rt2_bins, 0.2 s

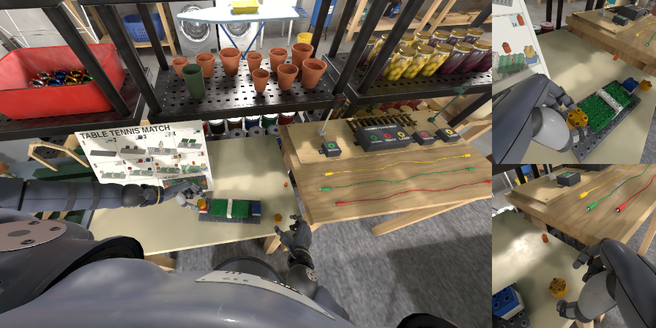R 329 -81 812, 47 49 -73, 72 -69 0, 36, tips 15 11 124, 15 82 125, 6 44 74, -10 40 66, -22 39 59. L 330 236 830, -17 -71 -68, -97 22 1, 14, tips 15 -27 124, 15 -66 125, 7 -45 63, -10 -42 56, -22 -42 51. Camera 120 16 1455, 55 12 -83, 22 -98 0

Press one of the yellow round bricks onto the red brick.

0 128 128 128 128 128 128 159 128 128 128 128 128 128 128 128 128 128 128 128 128 128 128 128 128 123 128 128 128 255 128 128 128 128 128 128 128 128 128 128 128 128 128 128 128
